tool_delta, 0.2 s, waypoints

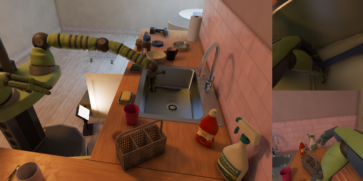R -325 369 497, 62 67 41, 77 -41 -49, 118, tips 15 -28 141, 23 110 144, 6 110 144. L 138 872 1205, 6 99 -12, 3 -12 -99, 39, tips 14 -16 147, 23 -69 144, 6 -72 144. Camera 903, 0 60 80, 100 0 0

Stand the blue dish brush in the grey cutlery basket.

L501501496500500500485t502475500i498515495m500511497
